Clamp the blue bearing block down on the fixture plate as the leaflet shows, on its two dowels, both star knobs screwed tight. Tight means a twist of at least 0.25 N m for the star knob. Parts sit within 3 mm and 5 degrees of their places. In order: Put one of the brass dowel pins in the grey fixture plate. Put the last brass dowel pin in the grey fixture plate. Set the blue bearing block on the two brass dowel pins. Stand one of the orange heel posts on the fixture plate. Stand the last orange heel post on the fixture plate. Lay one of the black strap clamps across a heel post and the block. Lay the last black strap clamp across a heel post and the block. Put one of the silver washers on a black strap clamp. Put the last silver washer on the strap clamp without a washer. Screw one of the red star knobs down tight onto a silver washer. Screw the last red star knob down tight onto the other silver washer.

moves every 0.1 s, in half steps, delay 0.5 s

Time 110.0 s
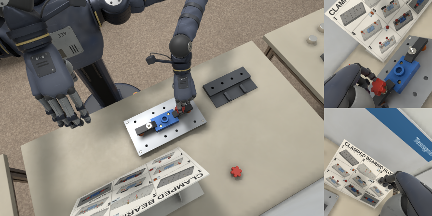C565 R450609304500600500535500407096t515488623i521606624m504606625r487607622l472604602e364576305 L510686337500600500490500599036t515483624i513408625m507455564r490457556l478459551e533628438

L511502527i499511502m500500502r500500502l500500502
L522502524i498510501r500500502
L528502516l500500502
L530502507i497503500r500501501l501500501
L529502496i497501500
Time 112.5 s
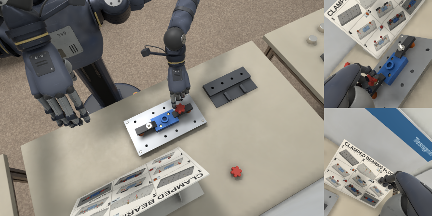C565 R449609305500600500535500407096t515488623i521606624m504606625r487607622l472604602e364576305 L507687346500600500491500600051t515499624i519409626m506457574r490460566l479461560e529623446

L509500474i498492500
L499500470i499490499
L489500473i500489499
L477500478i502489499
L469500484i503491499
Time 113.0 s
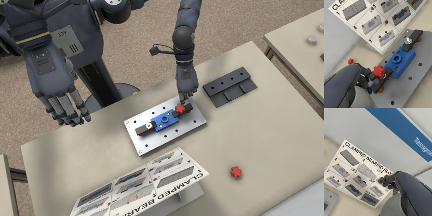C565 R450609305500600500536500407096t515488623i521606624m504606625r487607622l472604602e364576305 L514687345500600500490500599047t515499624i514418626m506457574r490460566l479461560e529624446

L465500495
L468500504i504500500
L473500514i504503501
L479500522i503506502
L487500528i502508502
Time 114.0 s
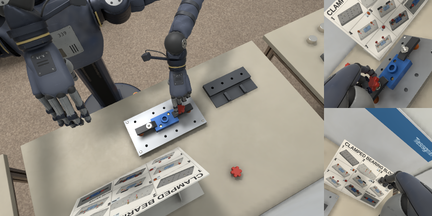C565 R450609304500600500535500406096t515488623i521606624m504606625r487607622l472604602e364576305 L506687342500600500490500599056t515499624i518398624m506457574r490460566l479461560e532626441

hold
Li497502500
L503500503i497500500
L511500509i497499499
L518500515i498498499
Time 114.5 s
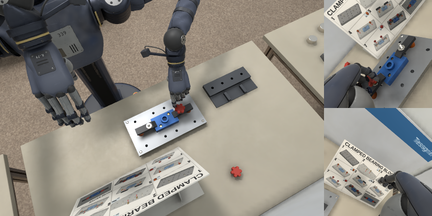C565 R450609305500600500536500407096t515488623i521606624m504606625r487607622l472604602e364576305 L506687344500600500490500600049t515499624i517412626m506457574r490460566l479461560e530624444

L525500513i498497499
L529500506i498496499
L528500495i498495499
L523502485i499494499
L517502480i499492499
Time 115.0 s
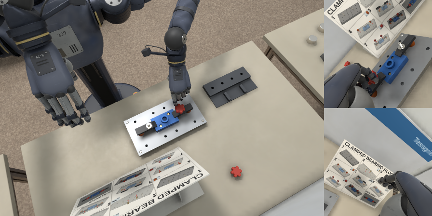C565 R450609305500600500536500407096t515488623i521606624m504606625r487607622l472604602e364576305 L508687346500600500490500600049t515499624i515413626m506457574r490460566l479461560e529623446

L511500475i499491500
L500500472i500491500
L489500473i501492499
L480500478i502495499
L473498483i503496499
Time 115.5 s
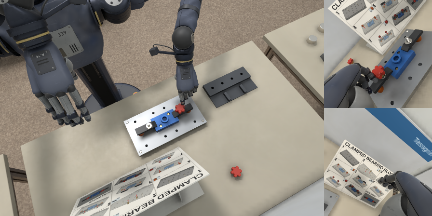C565 R450609305500600500536500407096t515488623i521606624m504606625r487607622l472604602e364576305 L514687345500600500490500599049t515499624i514413625m506457574r490460566l479461560e529623446

L468498491i503499500
L469500503i503501501
L471500512i503504501
L476500519i503506502
L484500526i502509502
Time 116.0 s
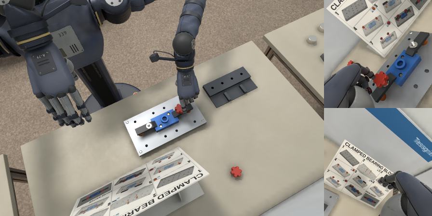C565 R450609305500600500536500407096t515488623i521606624m504606625r487607622l472604602e364576305 L512688339500600500489500599054t515499624i513403624m506457574r490460566l479461560e533626440

L494500529i501511502
L505500528i499513502
L515500526i499512501
L526502519i497511501e485494527
L529502512
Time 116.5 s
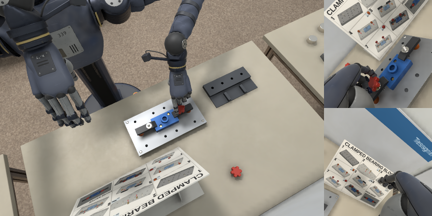C565 R450609304500600500535500406096t515488623i521606624m504606625r487607622l472604602e364576305 L506687342500600500490500599056t515499624i518399624m506457574r490460566l479461560e532626441

L528500500i497502500
L525500489i497499499
L518500481i496495499
L512502476i497492499
L502502473i498491499
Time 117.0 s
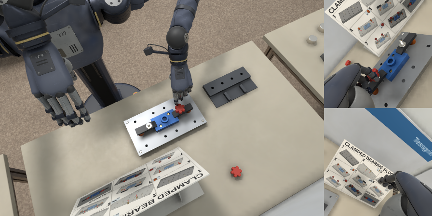C565 R450609305500600500536500407096t515488623i521606624m504606625r487607622l472604602e364576305 L510687347500600500490500600049t515499624i518414626m506457574r490460566l479461560e528623448

L493500474i500491499
L484500476i501490499
L473498480i502491499
L468498489i503494500
L467498499i504498501
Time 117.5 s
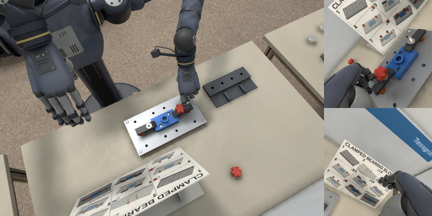C565 R450609305500600500536500407096t515488623i521606624m504606625r487607622l472604602e365576305 L515688343500600500490500599048t515499624i513415625m506457574r490460566l479461560e530625444

L470500508i504501501
L473500517i504504501
L482500524i503507502
L488498527i502509502
L495484519i500512502
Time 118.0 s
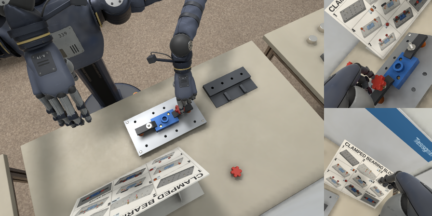C565 R450609304500600500535500407096t515488623i521606624m504606625r487607622l472604602e364576305 L510688339500600500489500599055t515499624i513401624m506457574r490460566l479461560e533627439

L501470506i499514502
L513476482i499513502
L520490457i498504500
L523498444i498498499
L522500446i498496499
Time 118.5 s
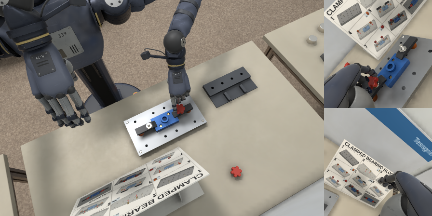C565 R450609304500600500535500406096t515488623i521606624m504606625r487607622l472604602e364576305 L506686343500600500490500600055t515499624i518400625m506457574r490460566l479461560e531625442

L511500468
Li500498500
hold
hold
hold
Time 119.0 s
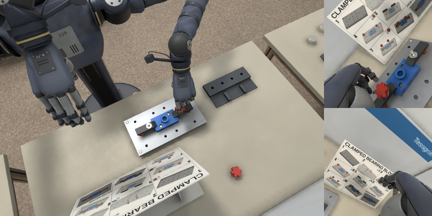C565 R450609305500600500536500407096t515488623i521606624m504606625r487607622l472604602e364576305 L511683332500600500490500599051t515499624i515410625m506457574r490460566l479461560e535630433

hold
hold
L502500501
hold
hold
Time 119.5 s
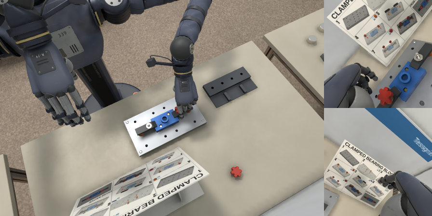C565 R450609305500600500536500407096t515488623i521606624m504606625r487607622l472604602e364576305 L511683331500600500490500599051t515499624i515408625m506457574r490460566l479461560e536631432

hold
Re500492497 L498510499500512500500t500491500i500509500e500490500
L498518499500524500500t500497500i500503500
L499522502500530500500t500493500i500507500m500500498r500500499l500500499
L499520502500528500500t500496500i500505500m501500500r500499500l500499500
L500512500500516500500i500505500m500500501r500500501
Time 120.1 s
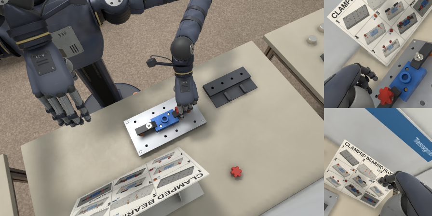C565 R450609305500600500536500407096t515488623i521606624m504606625r487607622l472604602e364576305 L512683331500600500490500599051t515499624i515408625m506457574r490460566l479461560e536631432

Lt500496500i500504500m500500501r500500501l500500501
Lt500499500i500502500
Lt500494500i500507500m500500498r500500498l500500499
Lt500499500i500501500m500500499r500500499l500500499
Lt500494500i500506500m500500499r500500499
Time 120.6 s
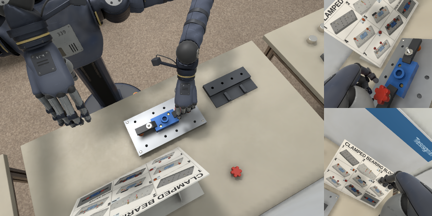C565 R450609305500600500536500407096t515488623i521606624m504606625r487607622l472604602e364575305 L512688331500600500511500599039t515491624i515417625m506457574r490460566l479461559e536630432

Lt500501500i500497500m500500501r500500501l500500501
hold
L499498502
hold
hold
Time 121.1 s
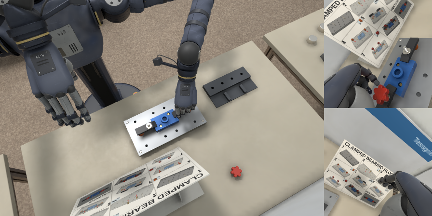C565 R450609305500600500536500407096t515488623i521606624m504606625r487607622l472604602e364575305 L512688331500600500512500599030t515485624i515424626m506457573r490460565l478461559e536630432

L498500499
Lt500495500i500505500
hold
Lt500495500i500505500
Lt500496500i500505500
Lt500496500i500505500
